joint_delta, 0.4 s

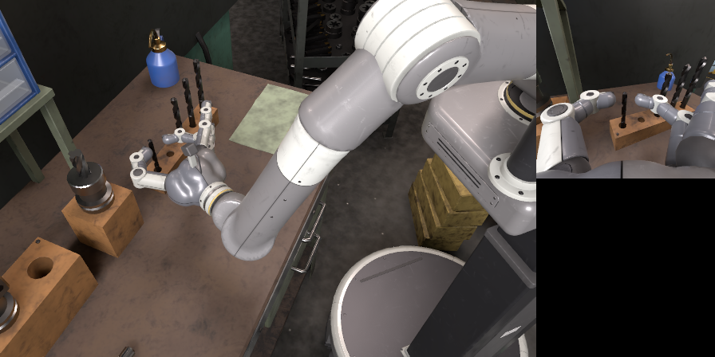R joints -100 65 -14 96 -129 86 -131, 330 642 995, 93 38 0, 38 -93 0, 29, tips 0 -28 158, 30 124 157, 0 25 161, -30 124 157. Torso joints 831. Camera -320 661 1614, 60 -24 -76, -37 -93 0

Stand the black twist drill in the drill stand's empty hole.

R483405538575491550447501t500499500i500501499m500500500r500500500
